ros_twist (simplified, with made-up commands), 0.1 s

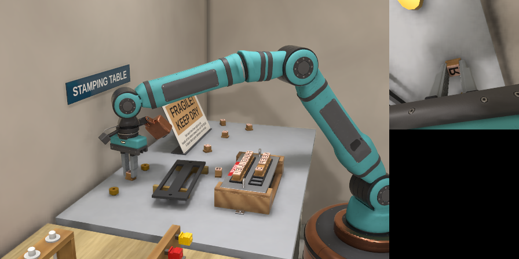R 934 234 23, 0 0 -100, 85 -52 0, 20. Camera 714 1428 527, 1 -96 -29, -100 -1 -1

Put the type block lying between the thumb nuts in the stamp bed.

twist: {linear: {x: -0.045, y: 0.020, z: 0.119}, angular: {x: -0.02, y: 0.03, z: 0.18}}
gripper: {position: 0.014}
